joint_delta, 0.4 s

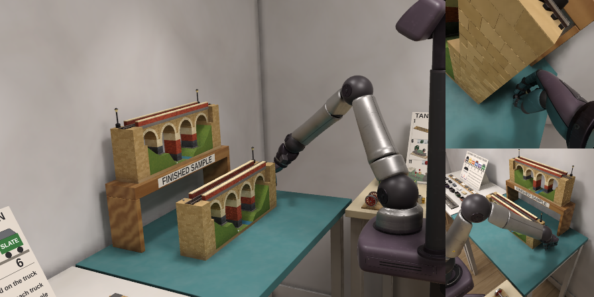R joints 43 35 15 92 34 30 -71, 576 -216 16, 0 0 -100, 98 20 0, 7, tips 15 36 124, 24 59 126, 6 58 125, -10 40 63, -21 39 57. Torso joints 531. Camera -161 1477 643, 46 -86 -23, -88 -46 -6

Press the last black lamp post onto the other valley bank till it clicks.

R488469484485484539535493t501508498i499494499m499496498r500500495l500501497
